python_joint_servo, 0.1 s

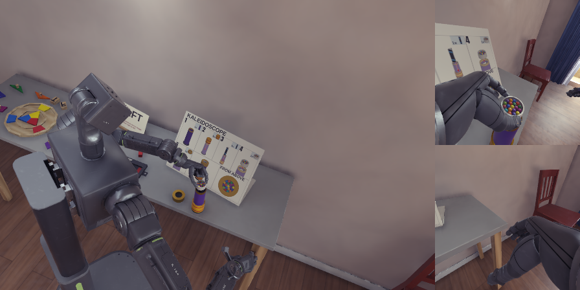R joints -7 73 -34 102 -8 -11 126, 446 -358 850, 29 55 -79, 90 -43 3, 72, tips 12 -3 105, 18 81 106, 3 81 106, -10 82 102, -23 82 89. L joints 27 33 -54 109 39 -37 66, 465 -33 943, -11 -78 -62, -99 14 0, 23, tips 13 -15 104, 12 -63 105, 6 -38 52, -8 -35 47, -19 -35 42. Torso joints 802. Base. Camera -148 -701 2128, 49 49 -72, 80 -59 14
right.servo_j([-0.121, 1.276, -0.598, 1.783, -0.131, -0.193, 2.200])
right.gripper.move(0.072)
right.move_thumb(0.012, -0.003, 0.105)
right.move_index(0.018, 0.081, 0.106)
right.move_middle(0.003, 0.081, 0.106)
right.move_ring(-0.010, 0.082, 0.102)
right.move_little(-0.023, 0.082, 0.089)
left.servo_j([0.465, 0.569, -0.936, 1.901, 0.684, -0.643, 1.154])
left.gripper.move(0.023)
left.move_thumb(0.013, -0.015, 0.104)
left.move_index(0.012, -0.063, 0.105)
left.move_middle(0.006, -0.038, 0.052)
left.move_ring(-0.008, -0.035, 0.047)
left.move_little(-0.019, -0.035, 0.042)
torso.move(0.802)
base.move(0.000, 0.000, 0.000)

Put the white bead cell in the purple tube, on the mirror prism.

right.servo_j([-0.123, 1.276, -0.596, 1.784, -0.133, -0.192, 2.201])
right.move_thumb(0.012, -0.004, 0.105)
right.move_ring(-0.010, 0.081, 0.102)
right.move_little(-0.023, 0.082, 0.088)
left.servo_j([0.492, 0.565, -0.964, 1.871, 0.724, -0.619, 1.121])
left.gripper.move(0.008)
left.move_thumb(0.014, -0.029, 0.102)
left.move_index(0.015, -0.048, 0.102)
left.move_middle(0.006, -0.038, 0.053)
left.move_little(-0.018, -0.035, 0.043)
